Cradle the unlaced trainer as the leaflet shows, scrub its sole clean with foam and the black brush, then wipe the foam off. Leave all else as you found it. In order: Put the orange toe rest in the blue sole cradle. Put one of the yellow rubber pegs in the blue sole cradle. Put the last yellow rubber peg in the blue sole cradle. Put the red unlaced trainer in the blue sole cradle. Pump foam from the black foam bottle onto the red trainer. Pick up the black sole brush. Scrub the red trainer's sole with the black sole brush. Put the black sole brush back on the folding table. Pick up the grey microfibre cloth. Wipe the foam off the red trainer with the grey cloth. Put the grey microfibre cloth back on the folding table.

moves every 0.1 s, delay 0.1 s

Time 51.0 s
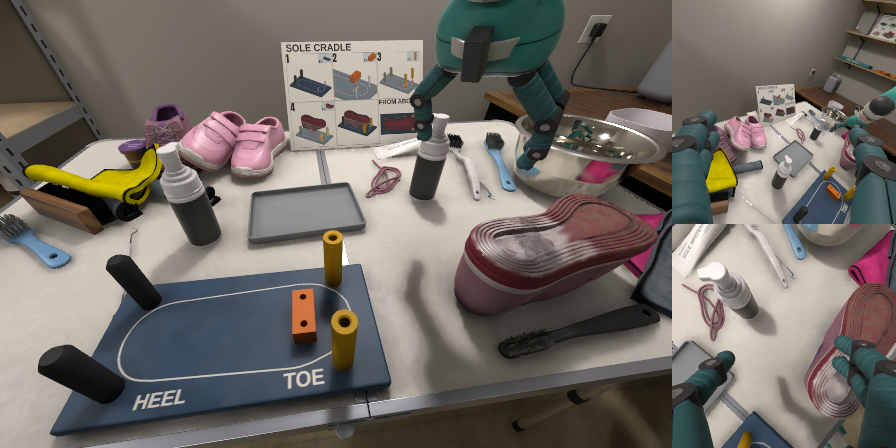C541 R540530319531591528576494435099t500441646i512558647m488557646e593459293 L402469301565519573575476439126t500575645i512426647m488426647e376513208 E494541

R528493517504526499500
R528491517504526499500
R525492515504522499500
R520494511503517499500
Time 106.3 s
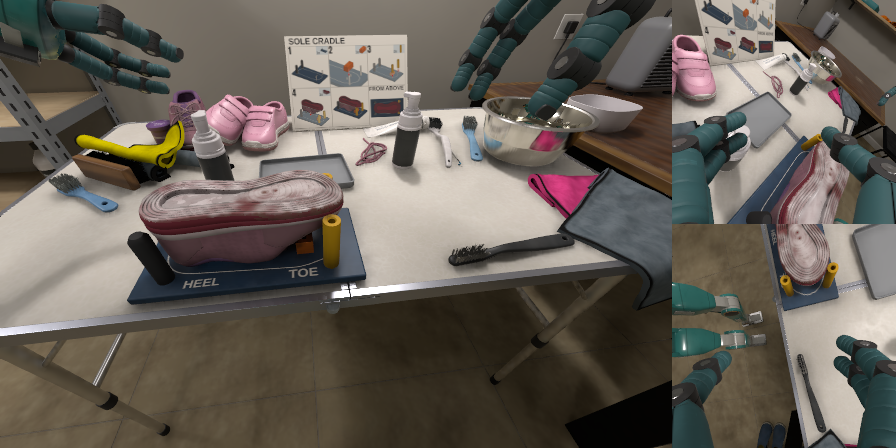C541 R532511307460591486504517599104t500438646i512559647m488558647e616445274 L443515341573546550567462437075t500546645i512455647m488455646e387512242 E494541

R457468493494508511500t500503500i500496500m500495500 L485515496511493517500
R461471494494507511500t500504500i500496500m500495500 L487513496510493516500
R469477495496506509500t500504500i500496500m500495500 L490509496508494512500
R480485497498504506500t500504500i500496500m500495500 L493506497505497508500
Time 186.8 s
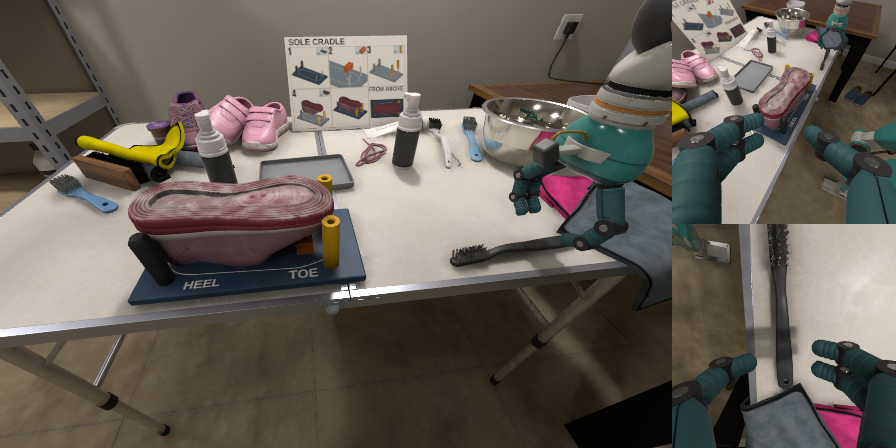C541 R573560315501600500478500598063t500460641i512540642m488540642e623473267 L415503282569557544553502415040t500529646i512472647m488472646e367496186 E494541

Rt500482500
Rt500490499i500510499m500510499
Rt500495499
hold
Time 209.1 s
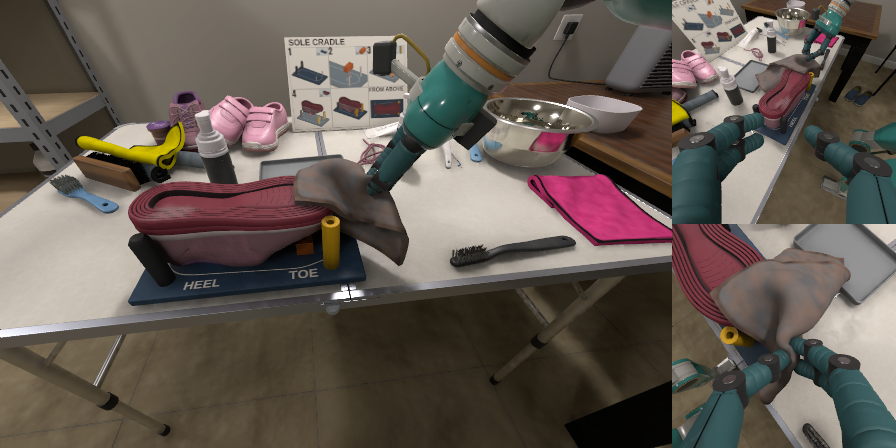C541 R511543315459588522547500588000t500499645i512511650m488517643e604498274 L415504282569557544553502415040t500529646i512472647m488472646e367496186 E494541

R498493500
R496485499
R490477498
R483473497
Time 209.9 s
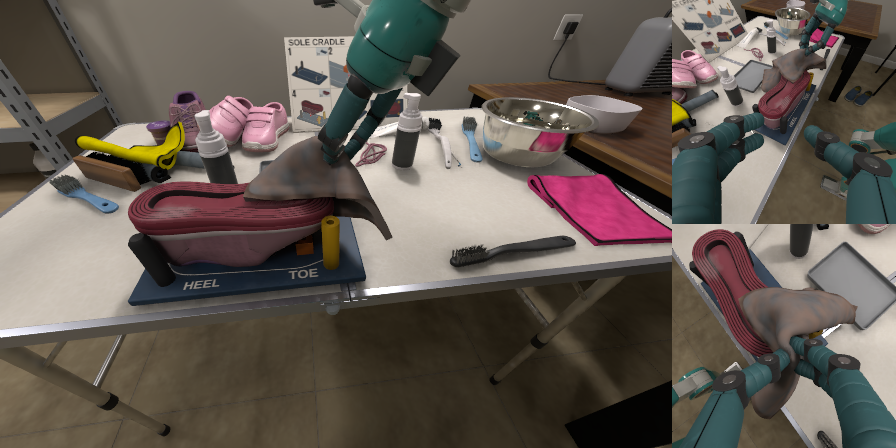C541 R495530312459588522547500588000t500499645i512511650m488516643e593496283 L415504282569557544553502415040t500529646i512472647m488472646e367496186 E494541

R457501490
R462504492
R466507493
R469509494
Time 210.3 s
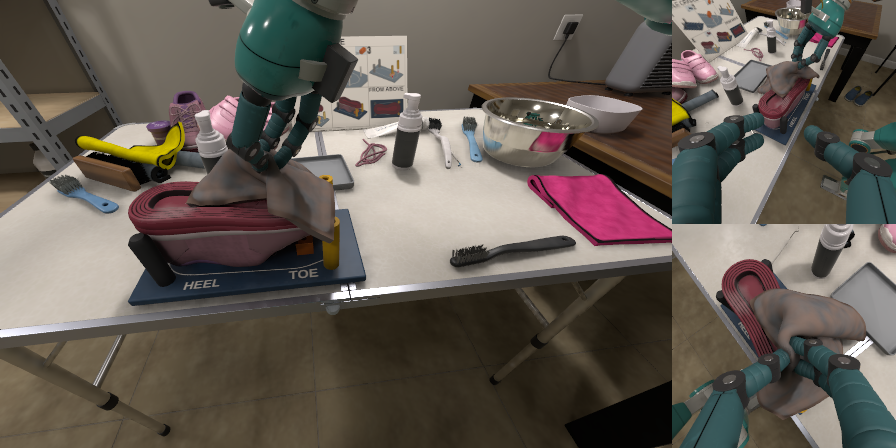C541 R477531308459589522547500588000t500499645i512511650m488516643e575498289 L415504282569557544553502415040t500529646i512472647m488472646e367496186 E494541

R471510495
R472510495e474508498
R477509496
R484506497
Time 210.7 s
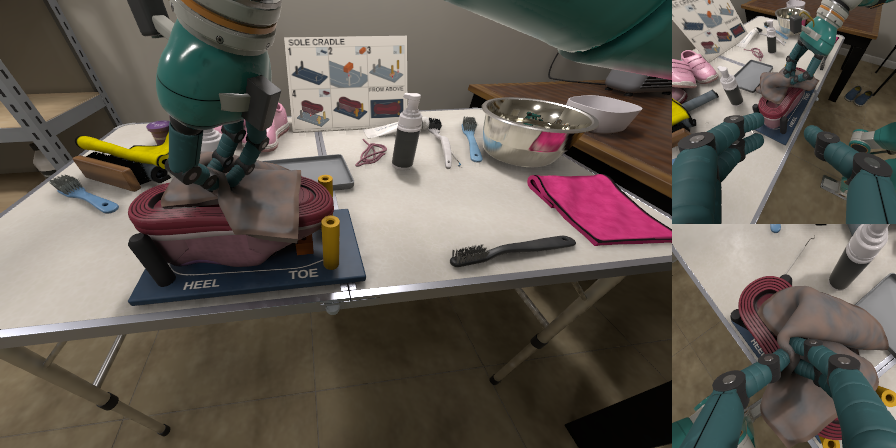C541 R464536306459589522547500588000t500499645i512511650m488516643e562500289 L415504282569557544553502415040t500529646i512472647m488472646e367496186 E494541

R492503498
hold
hold
hold
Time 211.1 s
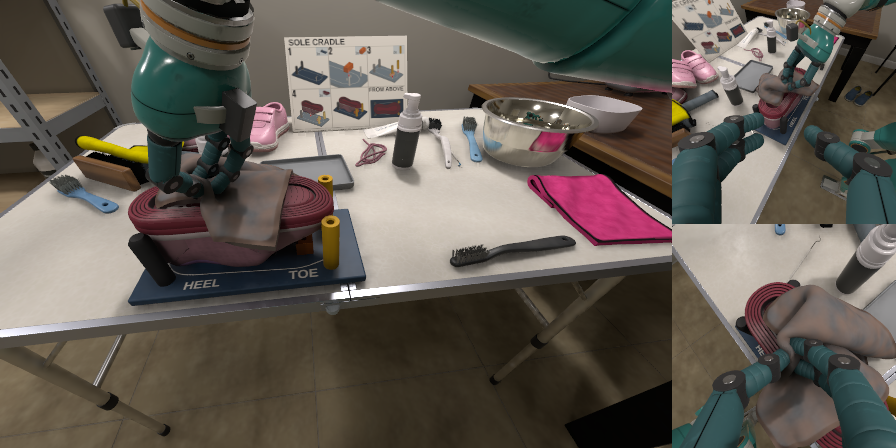C541 R461537305459588522547500588000t500499645i512511650m488516643e558501289 L415504282569557544553502415040t500529646i512472647m488472646e367496186 E494541

hold
hold
R494500499
R479500496
R464500494
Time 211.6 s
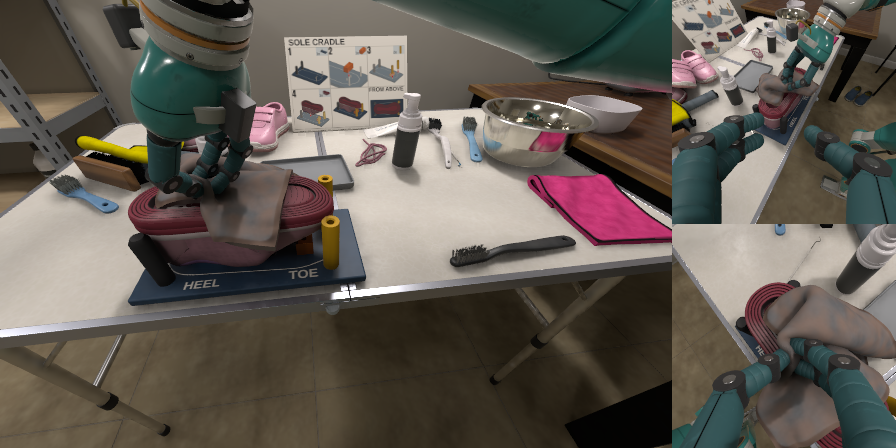C541 R460537305459588522547500588000t500499645i512511650m488516643e557501289 L415504282569557544553502415040t500529646i512472647m488472646e367496186 E494541

R458500495
R468500497
R498501499
R522502501
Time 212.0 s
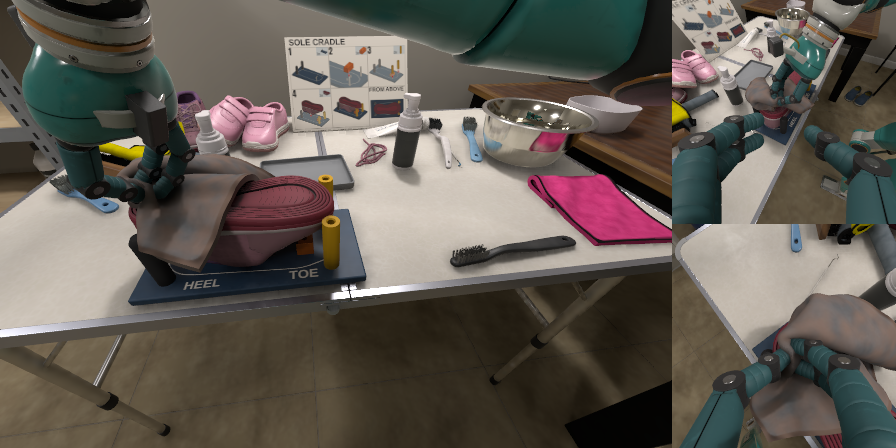C541 R445537303459589522547500588000t500499645i512511650m488516643e543499288 L415504282569557544553502415040t500529646i512472647m488472646e367496186 E494541

R531502503
R521502503
R497502502
R477501502
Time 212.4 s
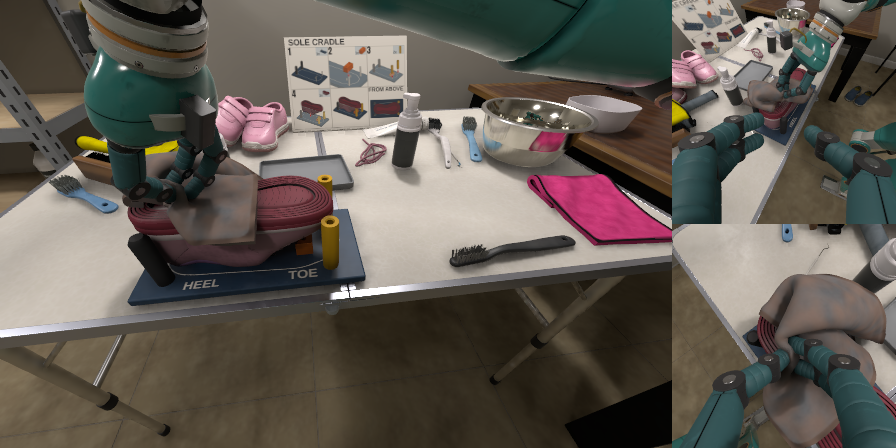C541 R455538304458588522547500588000t500499645i512511650m488516643e552500289 L415503282569557544553502415040t500529646i512472647m488472646e367496186 E494541

R470500502
R479501502
R503501501
R523502500
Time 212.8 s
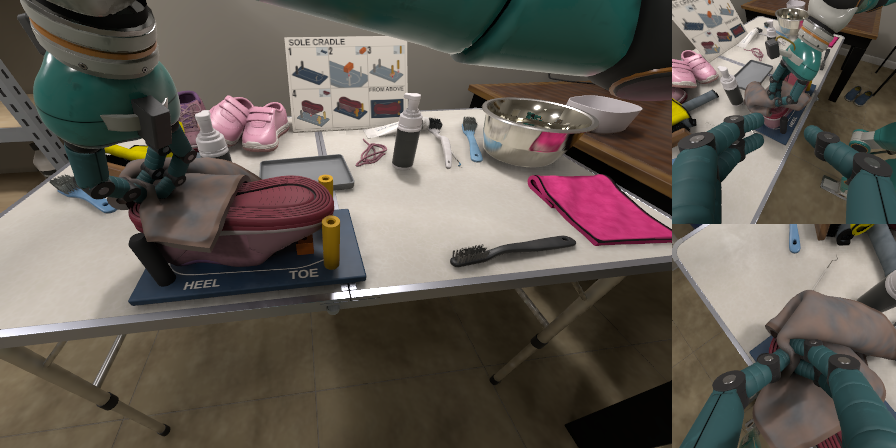C541 R445538305459589522547500588000t500499645i512511650m488516643e543498289 L415504282569557544553502415040t500529646i512472647m488472646e367496186 E494541

R530503500
R530503500
R529503502
R528503505
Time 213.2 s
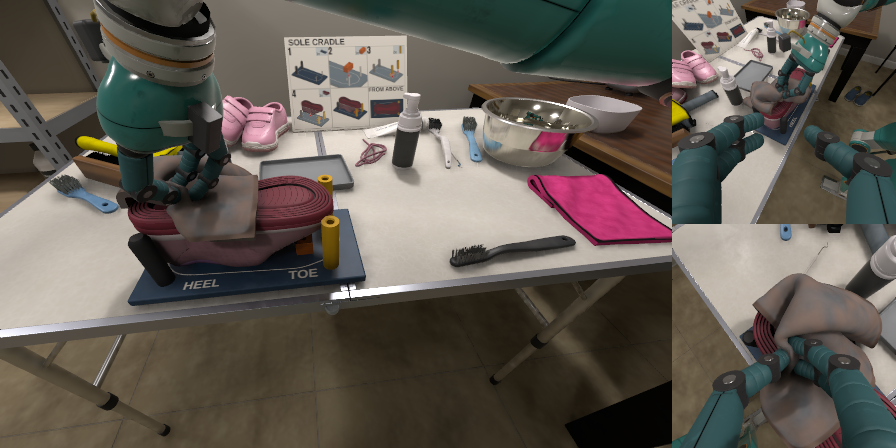C541 R456539305458588522547500588000t500499645i512511650m488516643e554500289 L415504282569557544553502415040t500529646i512472647m488472646e367496186 E494541

R528503506
R529503506
R531503506
R533503507
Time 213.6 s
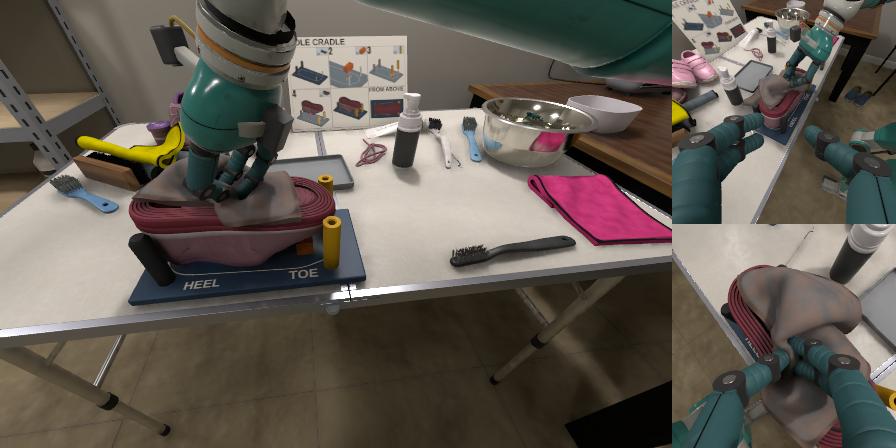C541 R469540307458588522547500588000t500499645i512511650m488516643e567500289 L415504282569557544553502415040t500529646i512472647m488472646e367496186 E494541

R534503509
R536504510
R540506511
R542507512
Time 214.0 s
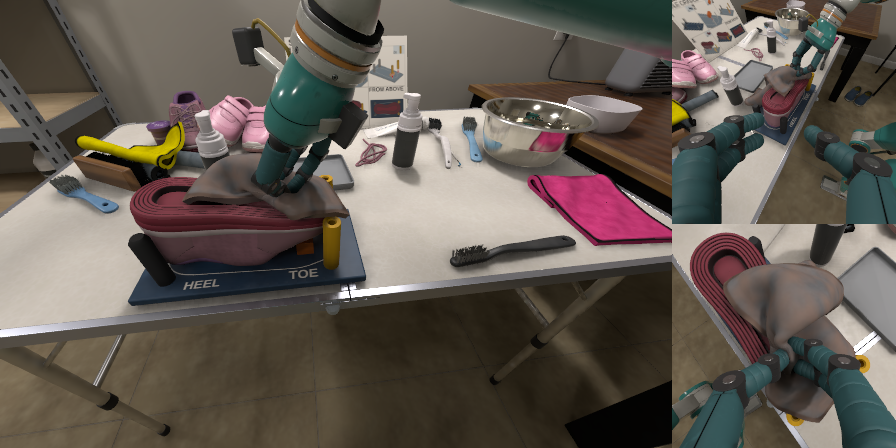C541 R484541310458588522547500588000t500499645i512511650m488516643e581499286 L415504282569557544553502415040t500529646i512472647m488472646e367496186 E494541

R541506511
R539506508
R539504506
R533502504
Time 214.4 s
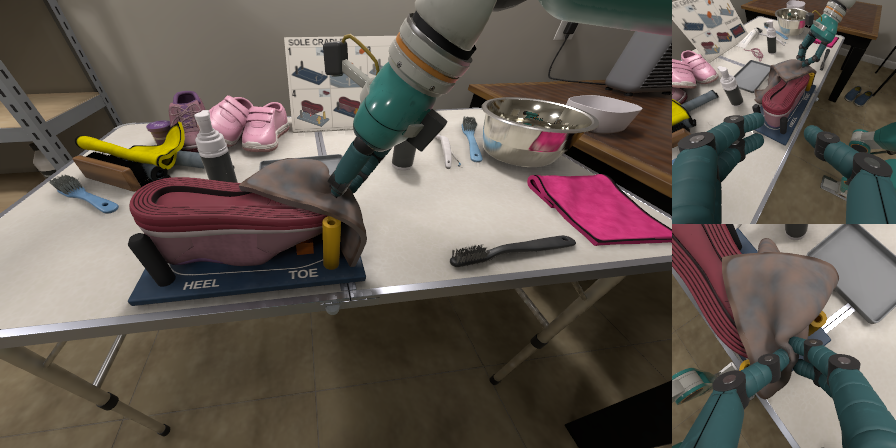C541 R502544315458588522547500588000t500499645i512511650m488516643e597496280 L415504282569557544553502415040t500529646i512472647m488472646e367496186 E494541

R517501501
R504500500
hold
hold
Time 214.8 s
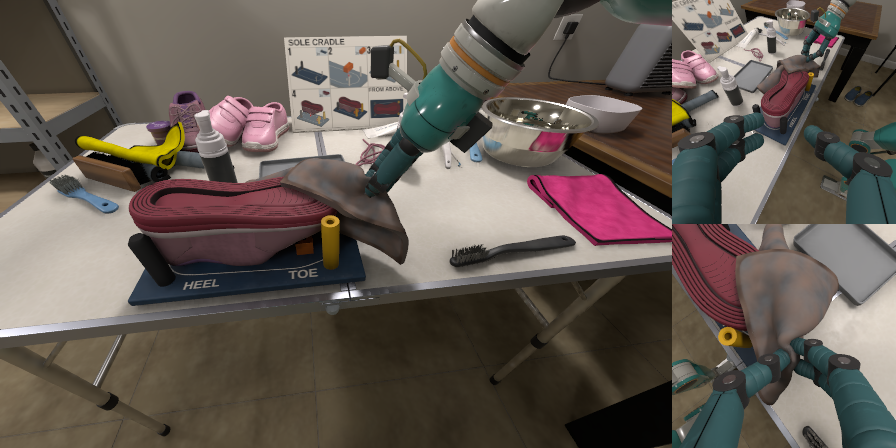C541 R511544316458588522547500588000t500499645i512511650m488516643e605494276 L415504282569557544553502415040t500529646i512472647m488472646e367496186 E494541

hold
hold
hold
hold
R506490499
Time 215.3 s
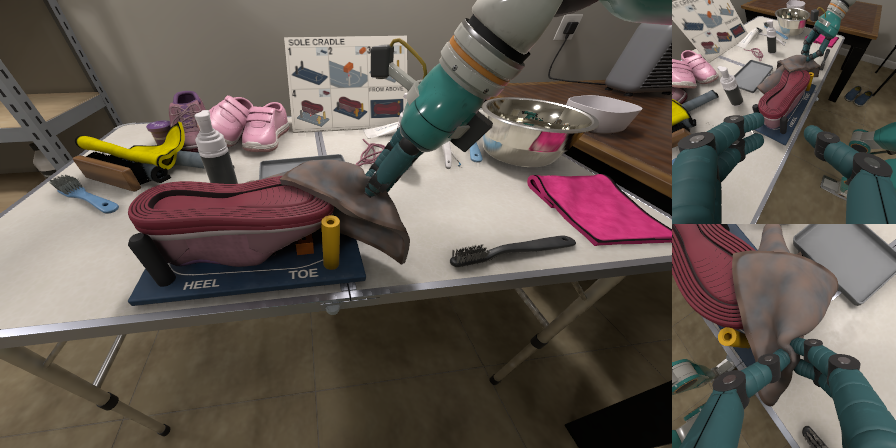C541 R511544316459588522547500588000t500499645i512511650m488516643e605494276 L415504282569557544553502415040t500529646i512472647m488472646e367496186 E494541

R513478498
R523468497
R531462497500501500500
R537462499501506501500
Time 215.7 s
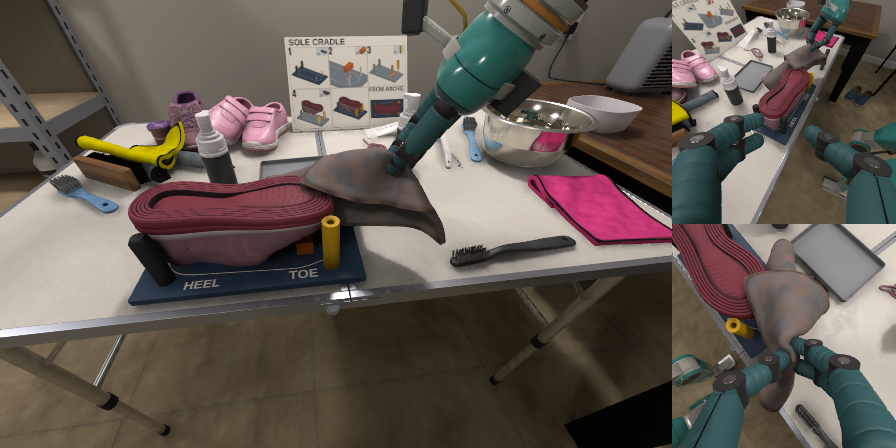C541 R518533315459588522547500588000t500499645i512511650m488516643e610487275 L415504282569557544553502415040t500529646i512472647m488472646e367496186 E494541

R541466501502511502500
R545471503502514503500
R548475506502515503500
R549477507502515502500
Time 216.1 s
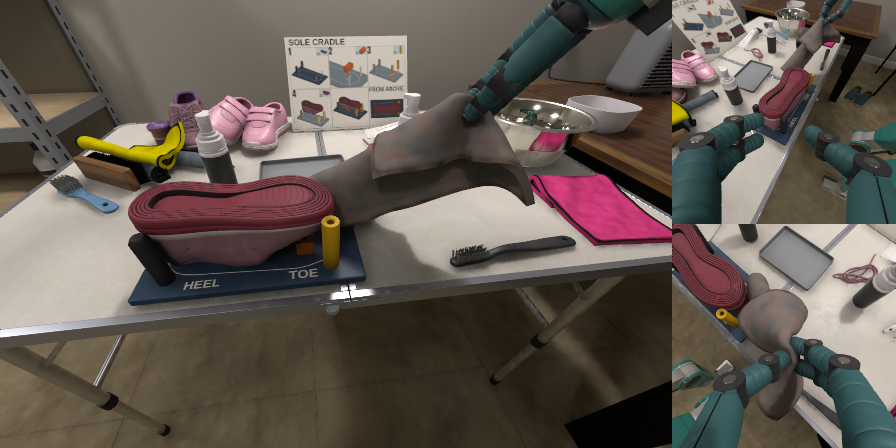C541 R537519316461586532562499579000t500499645i512511650m488517643e625473264 L415504282569557544553502415040t500529646i512472647m488472646e367496186 E494541

R548477506502515502500
R548478507502515503500
R549479508503515503500
R551483510502515502500
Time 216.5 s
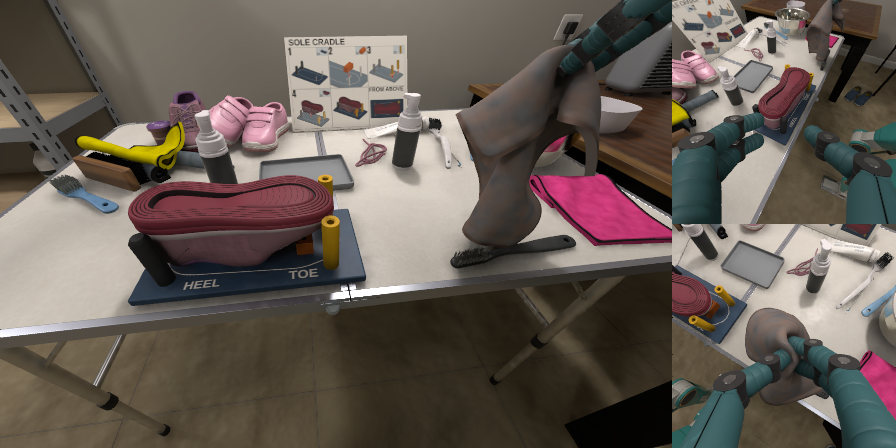C541 R559509319466583543578500562000t500500645i512511650m488517644e634454246 L415504282569557544553502415040t500529646i512472647m488472646e367496186 E494541

R551488511501513501500
R551493514501511500500
R552498516501510500500
R552502517500510500500
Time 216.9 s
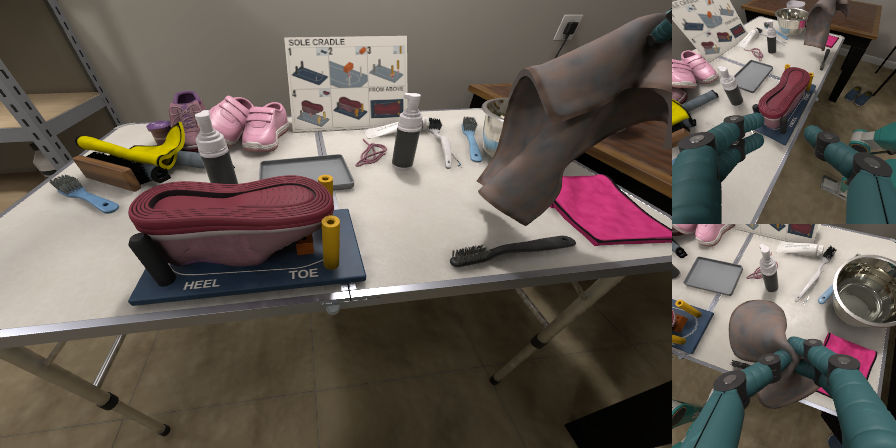C541 R582504324474582551589500546000t500500645i512511650m488517644e632432234 L415504282569557544553502415040t500529646i512472647m488472646e367496186 E494541

R552503517500510500500
R551503517500509500500
R551502517500509500500
R551503517500510499500
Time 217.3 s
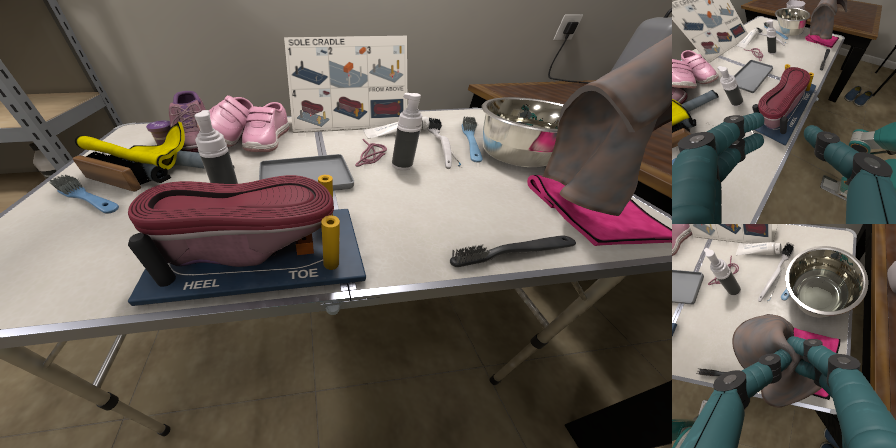C541 R605505332481582554594500533000t500500645i512511650m488517644e631429232 L415504282569557544553502415040t500529646i512472647m488472646e367496186 E494541

R551504517500510499500
R551506516500510500500
R549509514500510500500
R540519507497508499500
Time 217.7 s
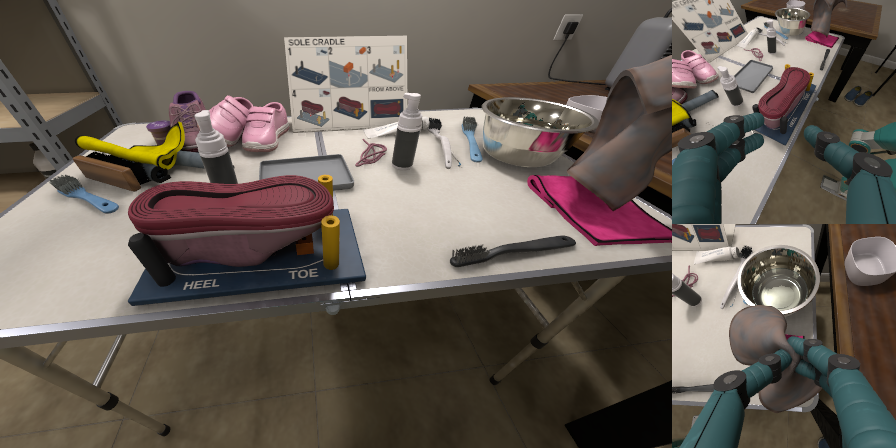C541 R628508339489582556598500519000t500500644i512511650m488518644e633435235 L415504282569557544553502415040t500529646i512472647m488472646e367496186 E494541

R529529500493506498500
R515535493492504498500
R504536488492502498500
R499536485491500498500
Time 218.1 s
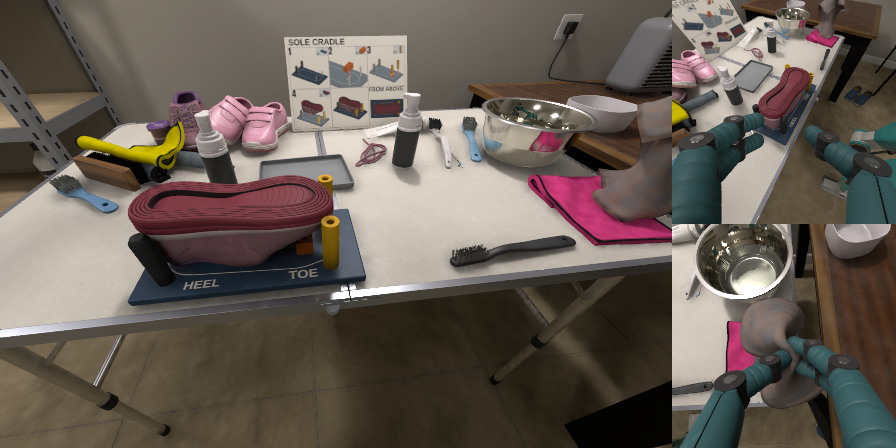C541 R639521338495587549599500511000t500500644i512511650m488518644e635446239 L415504282569557544553502415040t500529646i512472647m488472646e367496186 E494541

R497536484491500499500e500511507
R496534484492500499500e500509505
R496530485494500499500
R496528484495500499500
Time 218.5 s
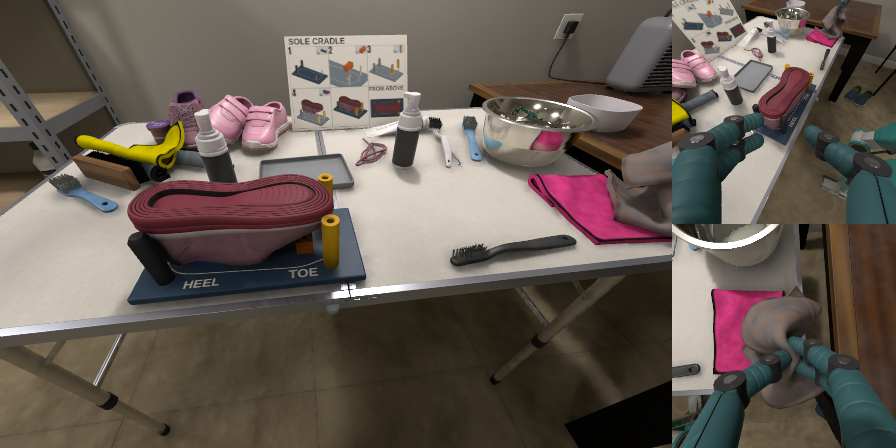C541 R637536331496593537599499511000t500500644i512511650m488518644e636451241 L415503282569557544553502415040t500529646i512472647m488472646e367496186 E494541

R495529483495500500500
R496525484495500500500
R495526484495501499500
R495526484495501499500
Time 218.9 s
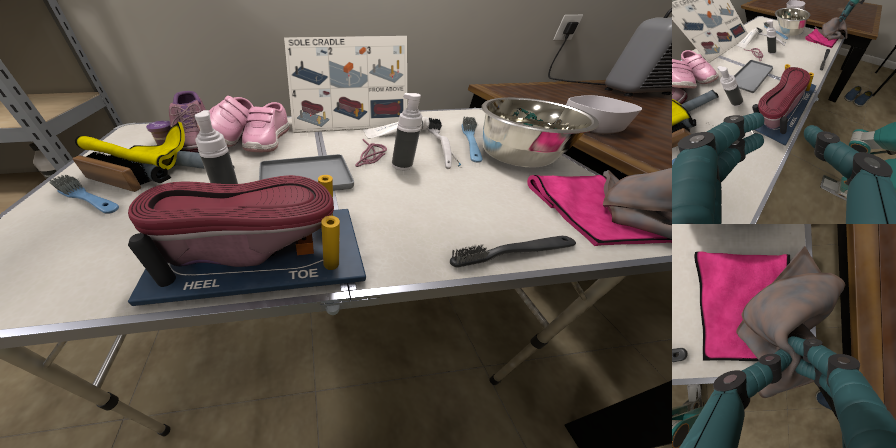C541 R636548323497595530599500511000t500500644i512511650m488518644e636455241 L415504282569557544553502415040t500529646i512472647m488472646e367496186 E494541

R495525483496500500500
R495525483496500500500
R496525484495500499500
R496520487496500499500
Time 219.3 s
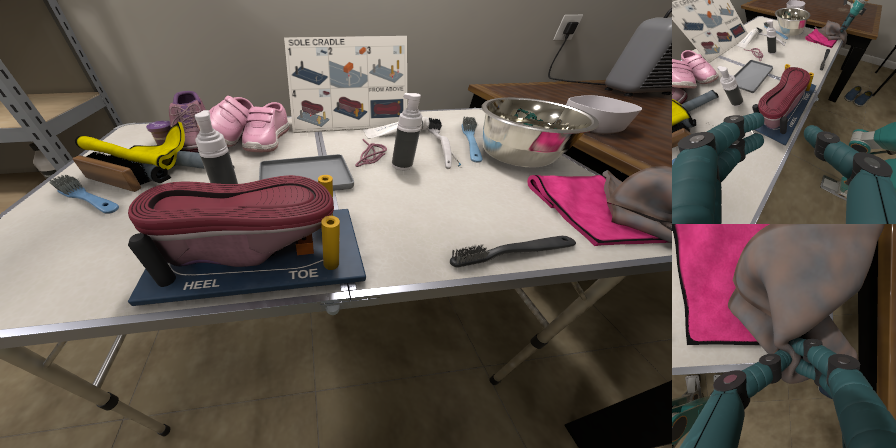C541 R633560316498597524599500511000t500500644i512511650m488518644e636459241 L415504282569557544553502415040t500529646i512472647m488472646e367496186 E494541

R497514491
R499507495499500500500
hold
R500501499
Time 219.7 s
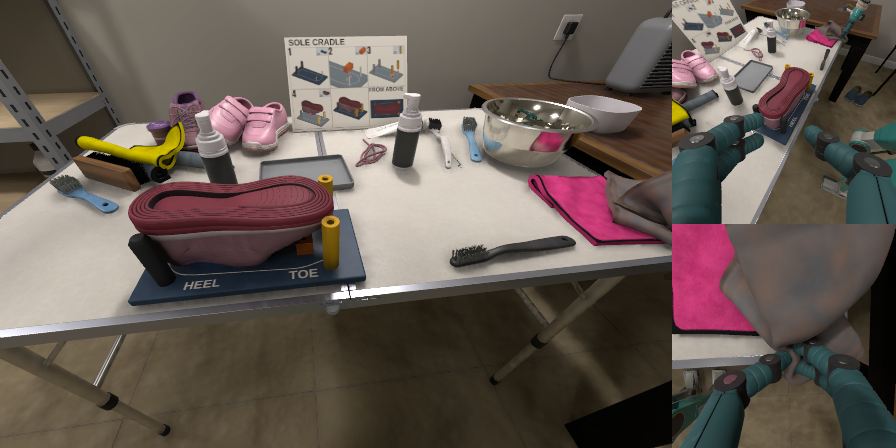C541 R632565313498598521599499511000t500500644i512511650m488518644e636462241 L415504282569557544553502415040t500529646i512472647m488472646e367496186 E494541

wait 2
Rt500520487
Rt500508493i500483491m500499499
Rt500484500i500505496m500508501
Rt500469501i500515497m500514502
Rt500470502i500523498m500514503
Rt500477501i500524499
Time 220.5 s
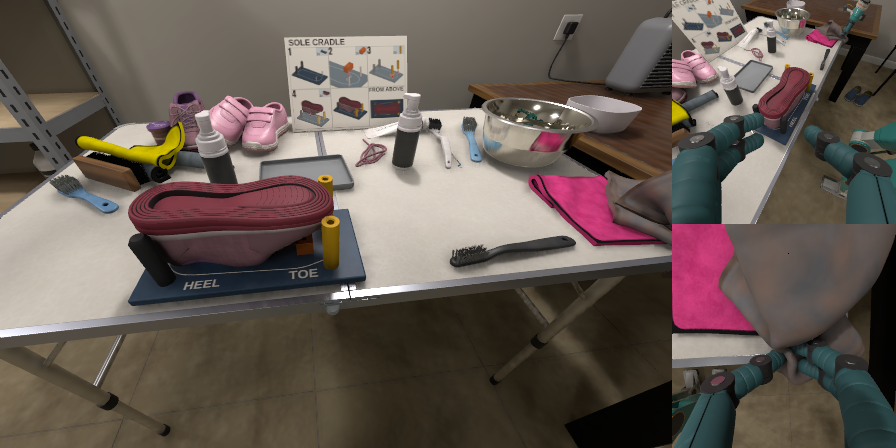C541 R632565312498598521599499511016t500486644i512514646m488524645e636462241 L415504282569557544553502415040t500529646i512472647m488472646e367496186 E494541

Rt500491500i500520499
Ri500514499m500501500
hold
Ri500497501
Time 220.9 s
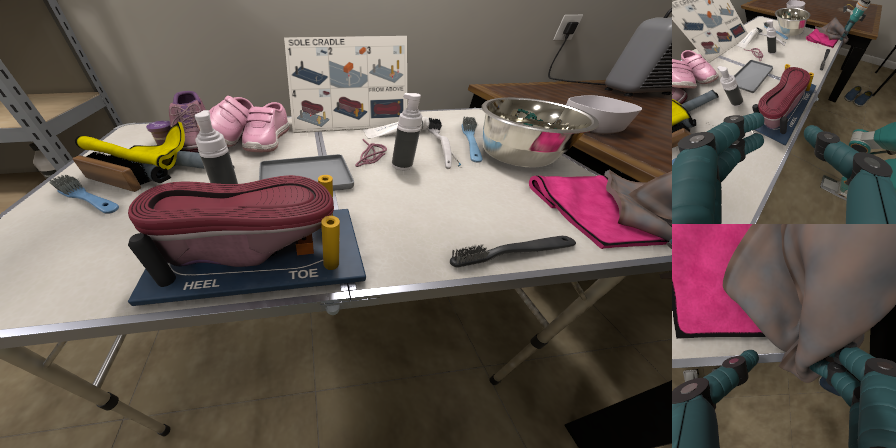C541 R632565312498598521599499511054t500466645i512539645m488533647e636462241 L415504282569557544553502415040t500529646i512472647m488472646e367496186 E494541

Ri500492501
Ri500492501
hold
hold
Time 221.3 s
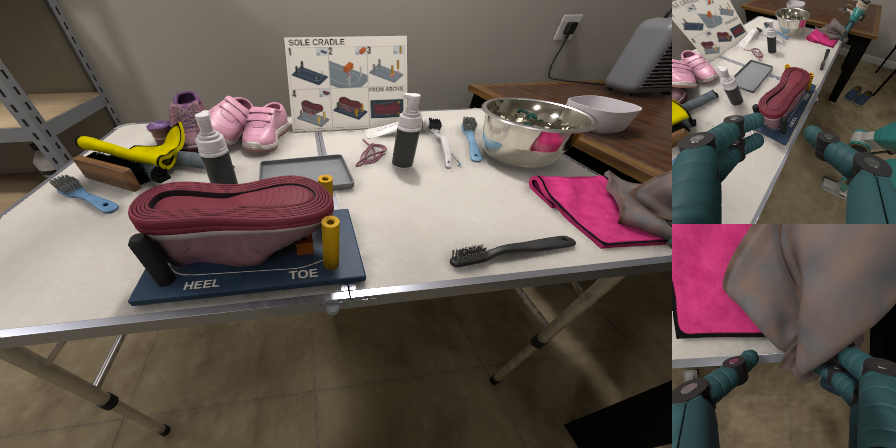C541 R632565312498598521599499511052t500466645i512535646m488533647e636462241 L415504282569557544553502415040t500529646i512472647m488472646e367496186 E494541

hold
R500499500
R500496500i500499500
R500492500i500498501
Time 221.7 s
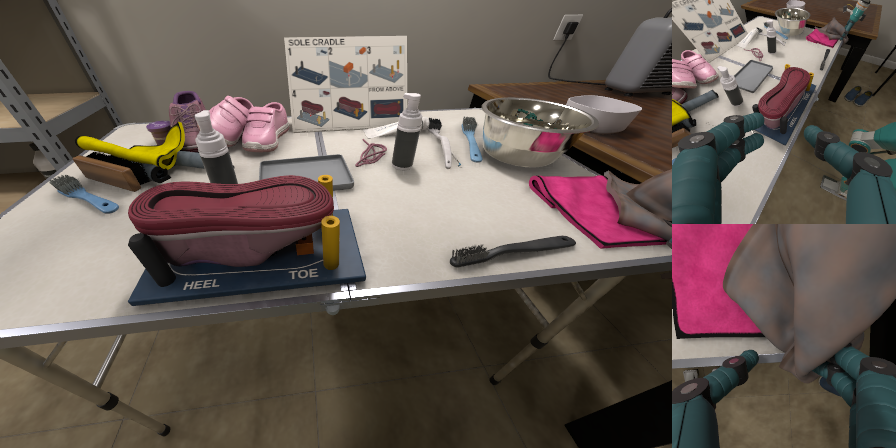C541 R632565313498598521599499511051t500466645i512534646m488533647e636462241 L415504282569557544553502415040t500529646i512472647m488472646e367496186 E494541

R500486500i500499500
R499481500
R498476501
R497471501502500500500
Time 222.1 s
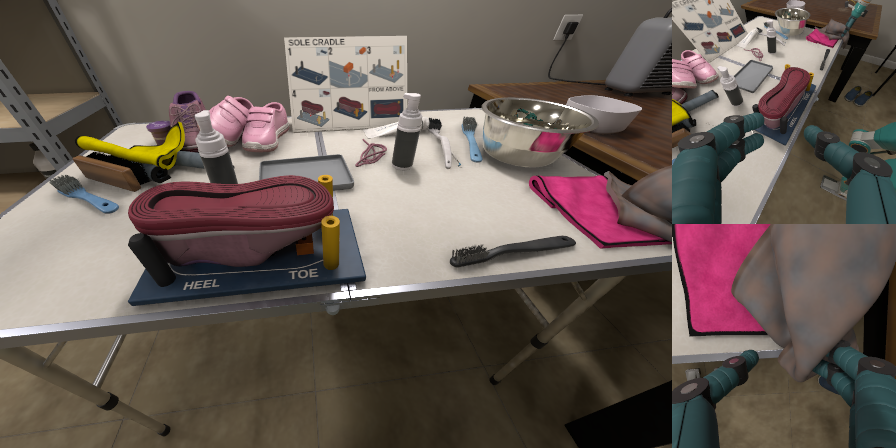C541 R632559312498598521599499511050t500466645i512533647m488533647e637458240 L415504282569557544553502415040t500529646i512472647m488472646e367496186 E494541

R495461502504499501500
R494452502505499501500
R492447503506500501500
R492449502506500502500
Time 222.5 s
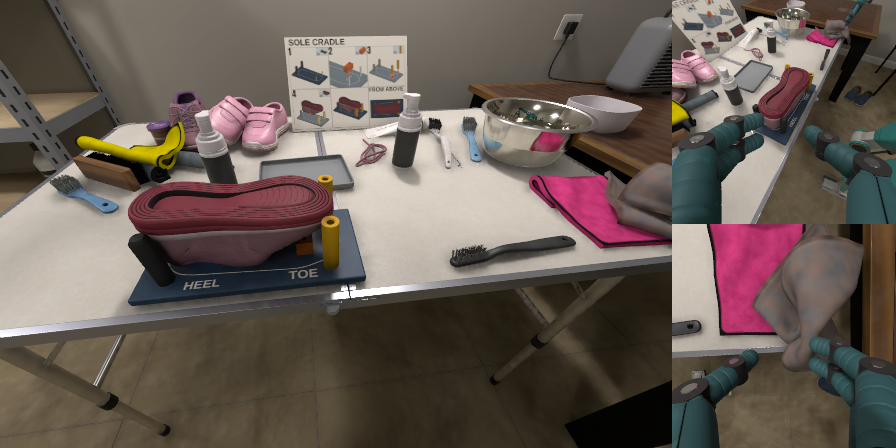C541 R630542313498596526599499512050t500466645i512533646m488533647e635444236 L415504282569557544553502415040t500529646i512472647m488472646e367496186 E494541

R493458502505499502500
R495471502503499501500
R498485502
hold
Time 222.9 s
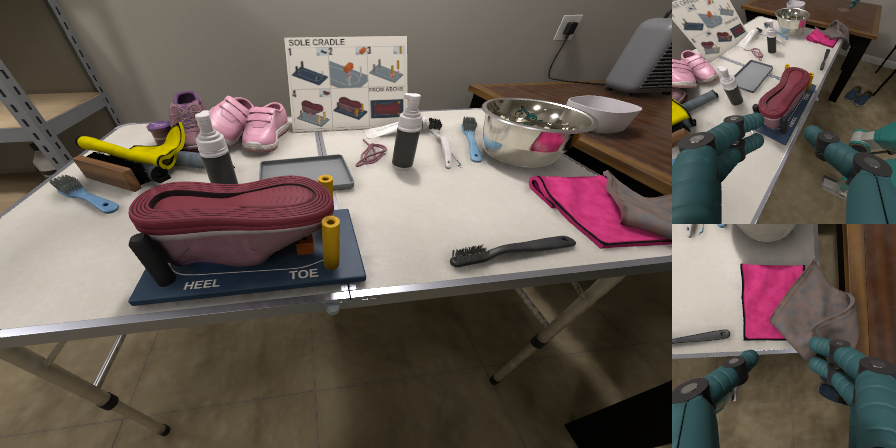C541 R627524314496594533599500512050t500466645i512533646m488533647e632429232 L415504282569557544553502415040t500529646i512472647m488472646e367496186 E494541

hold
hold
hold
hold
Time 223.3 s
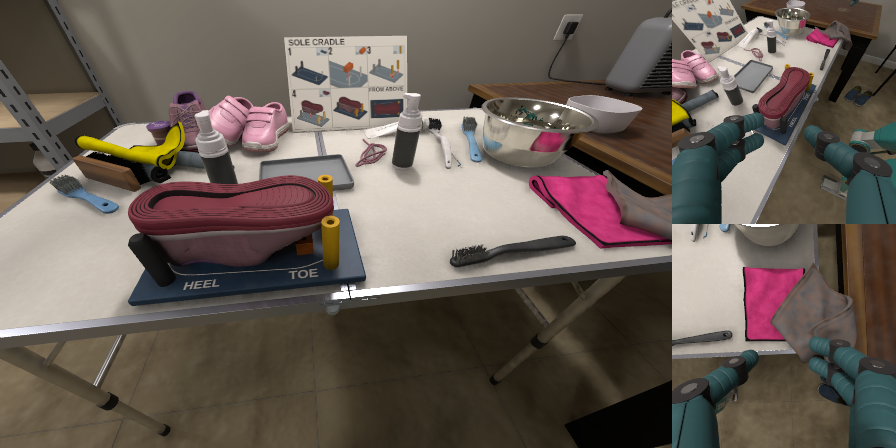C541 R627522315496594533599500512050t500466645i512533646m488533647e631429231 L415504282569557544553502415040t500529646i512472647m488472646e367496186 E494541

hold
hold
hold
hold
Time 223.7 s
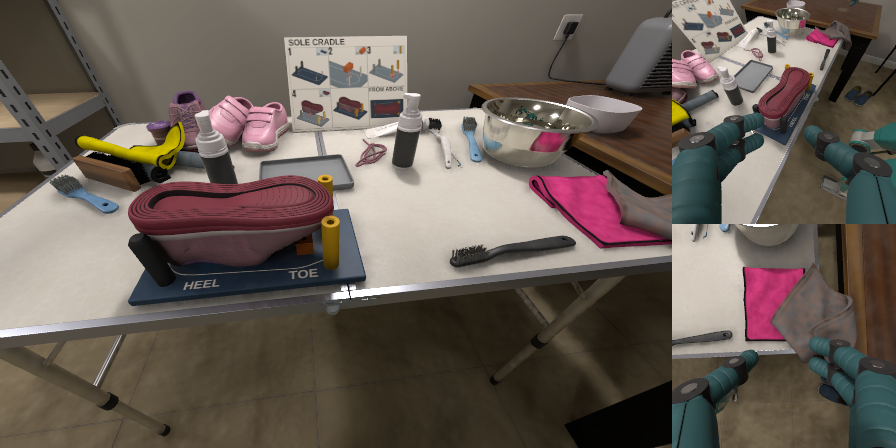C541 R627522315496594533599500512050t500466645i512533646m488533647e631429231 L415504282569557544553502415040t500529646i512472647m488472646e367496186 E494541

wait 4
R500501500t500501500m500499500
R503507499t500509500i500491500m500491500
R507514499499500500500t500512500i500488500m500488500
R511522499497500499500t500508500i500493500m500493500
R513529499496501499500t500506499i500496499m500495499
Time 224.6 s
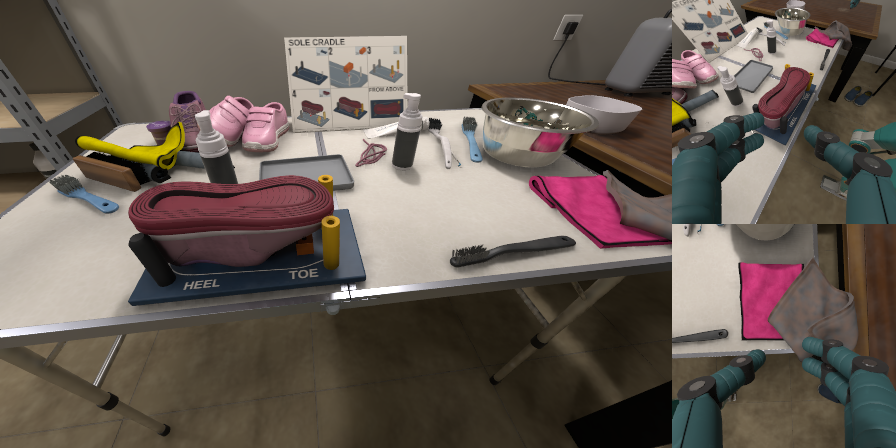C541 R629527314496595532599500512033t500475645i512524646m488524647e632431232 L415504282569557544553502415040t500529646i512472647m488472646e367496186 E494541

R514532499496501500500t500503500i500497500m500497500
R515532499496500499500t500506498i500495499m500495499
R515531499495500499500t500514495i500489497m500489497
R514530499495500499500t500501500i500499500m500499500
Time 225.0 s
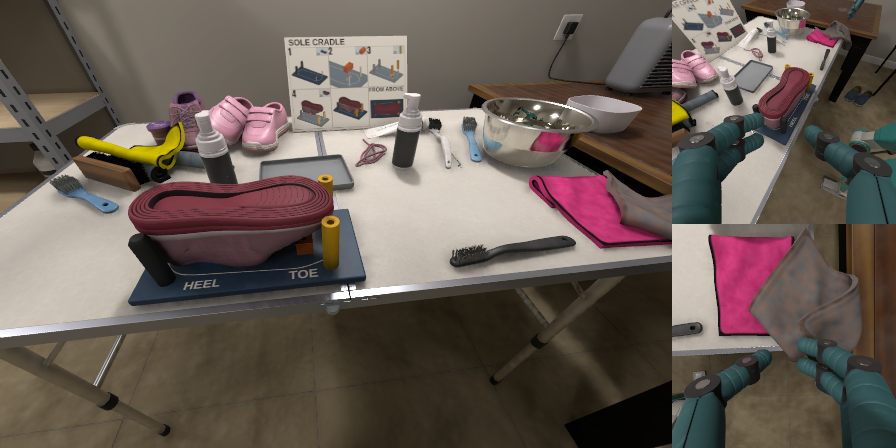C541 R635541314497597526599500512022t500481644i512520646m488519646e635442236 L415504282569557544553502415040t500529646i512472647m488472646e367496186 E494541

R511525499497500499500t500504499i500496499m500496499
R508518499498500499500t500493503i500504502m500505502
R504509499
hold
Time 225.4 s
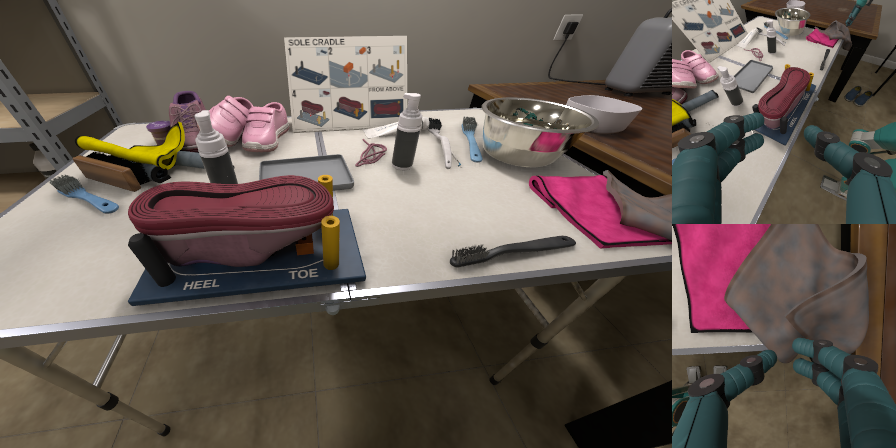C541 R640551313497598521599500512018t500483644i512517646m488518646e636452238 L415504282569557544553502415040t500529646i512472647m488472646e367496186 E494541

hold
R501506500t500495500i500505500m500504500
R502514501t500494500i500506500m500505500
R502522501
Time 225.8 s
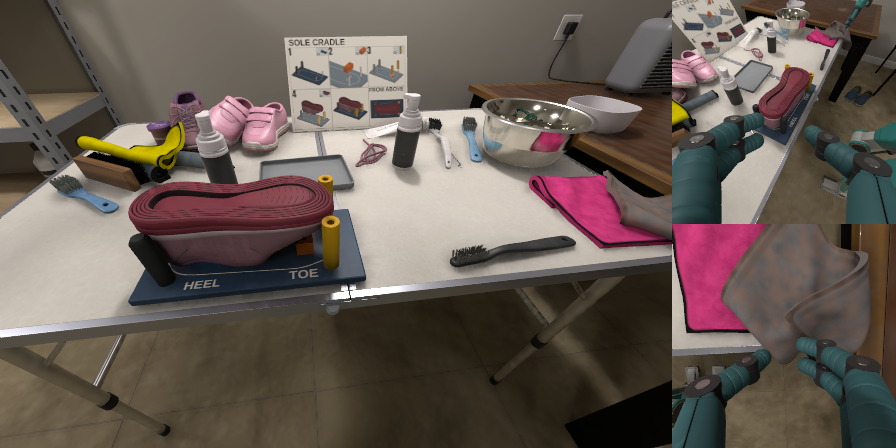C541 R640553313498598521599500512028t500477645i512521646m488522647e637454239 L415504282569557544553502415040t500529646i512472647m488472646e367496186 E494541

R502526501
R502525500
R501521500
R500516500500500500500
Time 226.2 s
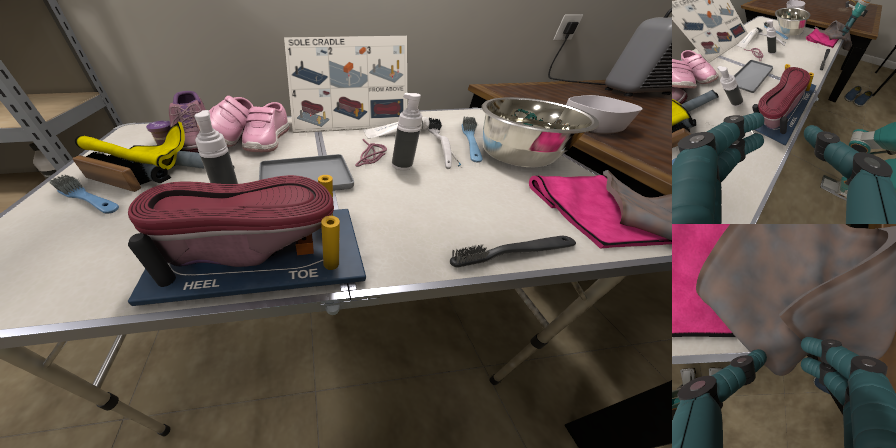C541 R641563313498598521599500512034t500474645i512525646m488525647e637462240 L415504282569557544553502415040t500529646i512472647m488472646e367496186 E494541

R500511500
R500505500
R500502500
hold
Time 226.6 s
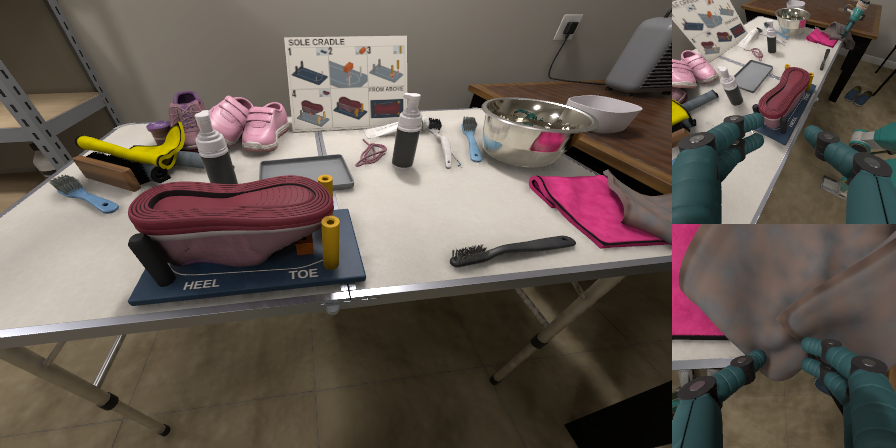C541 R641567314497598521599500512034t500474645i512525646m488525647e636466241 L415504282569557544553502415040t500529646i512472647m488472646e367496186 E494541

hold
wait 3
R500502500
R500504500
R500505500
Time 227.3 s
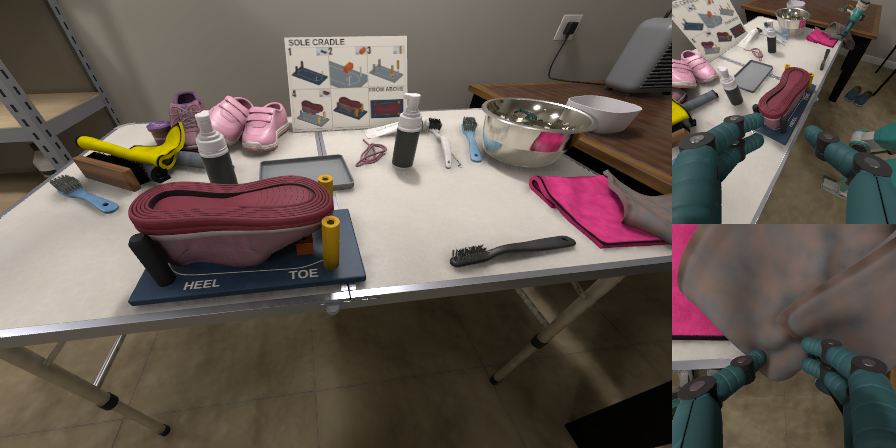C541 R641568314497598521599500512034t500474645i512525646m488525647e636466241 L415504282569557544553502415040t500529646i512472647m488472646e367496186 E494541

R500500500t500500501
hold
hold
hold
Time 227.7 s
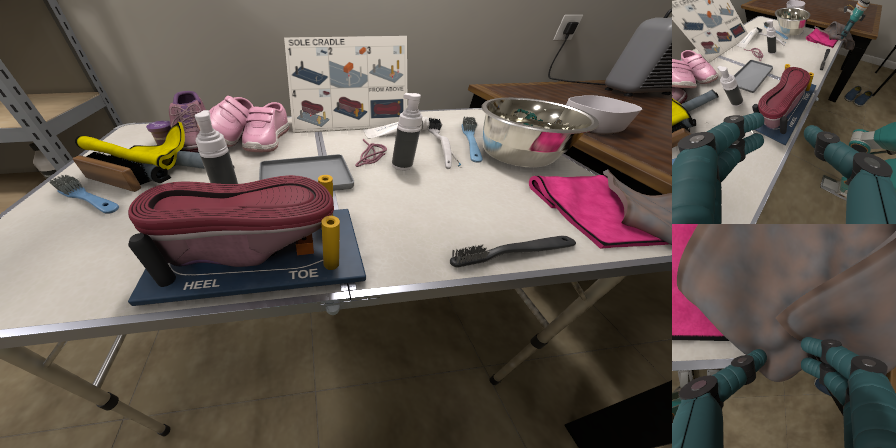C541 R641568314497598521599500512034t500474646i512525646m488525647e636467241 L415504282569557544553502415040t500529646i512472647m488472646e367496186 E494541

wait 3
Rt500504500i500498500m500497500
Rt500506499i500496500m500495500
R500502500t500506499i500496500m500495500
Rt500506500i500496500m500495500
Rt500505500i500496500m500495500
Rt500505500i500496500m500495500
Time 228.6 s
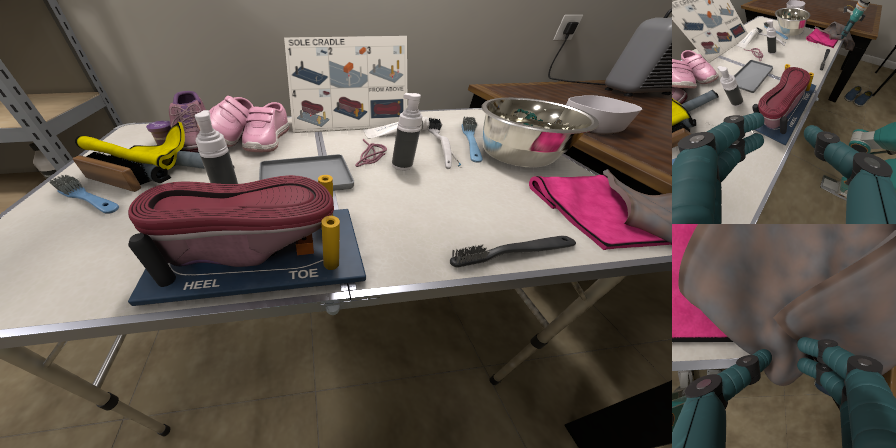C541 R641568314498598521599500512024t500480645i512521646m488521647e636467241 L415504282569557544553502415040t500529646i512472647m488472646e367496186 E494541

R500502500t500505500i500496500m500494500
Rt500505500i500496500m500494500
Rt500505500i500495500m500495500
Rt500505500m500495500
